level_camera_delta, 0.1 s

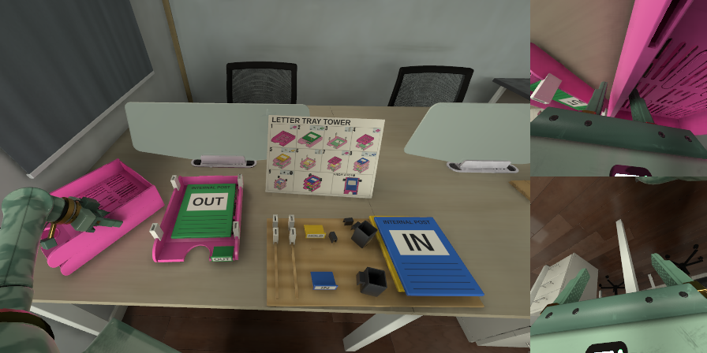R 345 679 -88, 14 91 39, -94 1 33, 110. L -481 569 394, 28 86 41, -80 -2 60, 40. Base. Head 20 44. Camera 1403, 0 69 72, 100 0 0

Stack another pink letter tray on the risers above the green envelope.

R500500500 L500500500500500500460 E500501
